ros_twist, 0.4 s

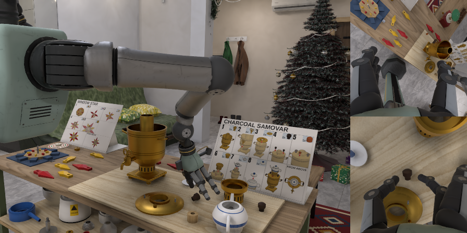R 550 -302 68, 24 -12 -96, -42 -91 1, 41, tips 0 -31 145, 23 100 131, 0 28 147, -23 103 129. L 357 346 530, 43 -6 -90, 52 -80 30, 126, tips 0 76 145, 23 -74 147, 0 -74 147, -23 -74 147. Base. Camera -381 -818 536, 82 54 -19, 55 -83 1

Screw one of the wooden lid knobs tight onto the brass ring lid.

right_twist: {linear: {x: 0.012, y: -0.008, z: 0.006}, angular: {x: 0.30, y: 0.65, z: -0.02}}
right_gripper: {position: 0.041}
right_thumb: {thumb_x: 0.000, thumb_y: 0.000, thumb_z: 0.000}
right_index: {index_x: 0.000, index_y: 0.000, index_z: 0.000}
right_middle: {middle_x: 0.000, middle_y: 0.000, middle_z: 0.000}
right_ring: {ring_x: 0.000, ring_y: 0.000, ring_z: 0.000}
left_twist: {linear: {x: 0.001, y: 0.000, z: 0.000}, angular: {x: 0.00, y: 0.00, z: 0.00}}
left_gripper: {position: 0.126}
left_thumb: {thumb_x: 0.000, thumb_y: 0.000, thumb_z: 0.000}
left_index: {index_x: 0.000, index_y: 0.000, index_z: 0.000}
left_middle: {middle_x: 0.000, middle_y: 0.000, middle_z: 0.000}
left_ring: {ring_x: 0.000, ring_y: 0.000, ring_z: 0.000}
cmd_vel: {linear: {x: 0.000, y: 0.000}, angular: {z: 0.000}}
